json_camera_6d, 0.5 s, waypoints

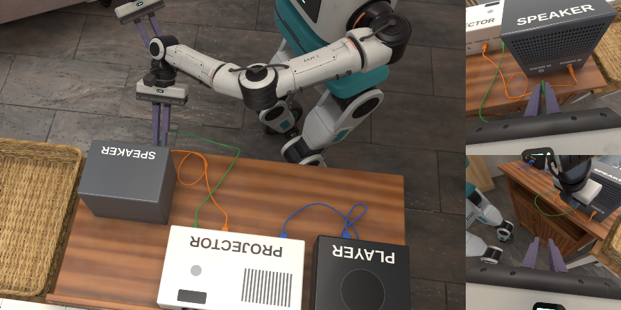R -209 -292 1433, 37 86 35, -86 46 -22, 23. L -200 -37 1355, -10 91 41, -99 -15 9, 11. Base. Camera 1258, -1 -44 -90
{"right": {"position": [-0.209, -0.292, 1.433], "rotation": [0.347, 0.221, -0.911, -0.863, 0.456, -0.218], "gripper": 0.023}, "left": {"position": [-0.200, -0.037, 1.355], "rotation": [-0.139, 0.393, -0.909, -0.985, -0.149, 0.086], "gripper": 0.011}, "base": [0.000, 0.000, 0.000]}

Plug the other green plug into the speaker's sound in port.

{"right": {"position": [-0.209, -0.292, 1.433], "rotation": [0.346, 0.219, -0.912, -0.863, 0.457, -0.218], "gripper": 0.023}, "left": {"position": [-0.201, -0.021, 1.358], "rotation": [-0.102, 0.398, -0.912, -0.992, -0.110, 0.063], "gripper": 0.000}, "base": [0.000, 0.000, 0.000]}
